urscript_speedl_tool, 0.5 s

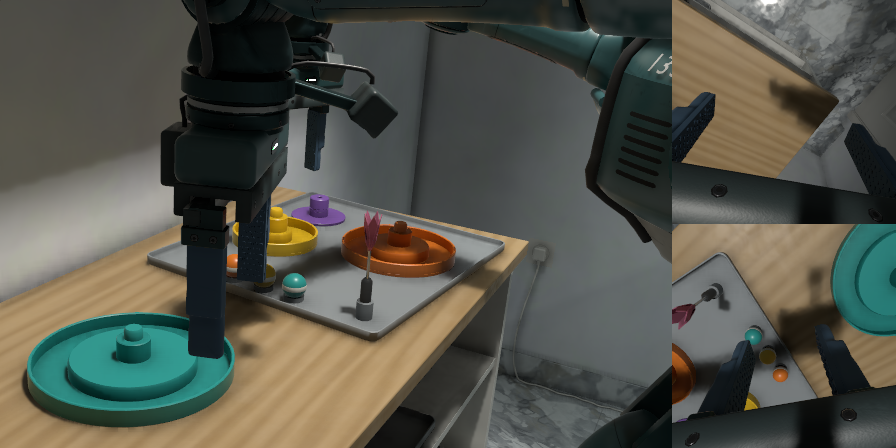R -33 272 1000, 0 100 0, -75 0 -66, 52. L -53 236 515, 0 100 0, -13 0 -99, 110. Base. Camera 511, 2 33 94, 100 -7 0

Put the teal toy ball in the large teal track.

speedl(in_tool([-0.060, -0.055, 0.089, 0.00, 0.00, 1.27]), a=5) # right
rq_move(135) # right
speedl(in_tool([0.000, 0.000, 0.000, 0.00, 0.00, 0.00]), a=5) # left
rq_move(0) # left
set_base([0.000, 0.000, 0.000])
